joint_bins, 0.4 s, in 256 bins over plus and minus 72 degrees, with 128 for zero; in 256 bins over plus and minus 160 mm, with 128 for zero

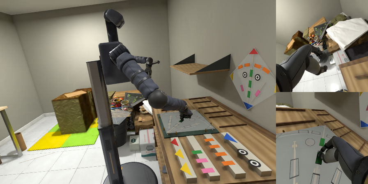R joints 30 42 -68 85 59 -22 15, 486 -128 894, -10 34 -94, 90 44 6, 0, tips 15 40 124, 16 53 125, 6 44 70, -10 41 62, -22 39 56. L joints 70 77 -84 122 53 -108 134, 400 440 1144, 0 0 -100, 0 -100 0, 33, tips 15 -23 125, 24 -71 126, 6 -71 125, -10 -40 66, -21 -39 59. Torso joints 921. Base. Camera 19 -1043 1427, 15 95 -27, 98 -18 -11

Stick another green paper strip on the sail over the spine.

128 129 127 127 132 131 125 0 128 128 128 128 128 128 128 128 129 128 128 129 128 128 129 128 128 128 128 128 128 128 87 128 128 128 128 128 128 128 128 128 128 128 128 128 128 128 128 128 128 128
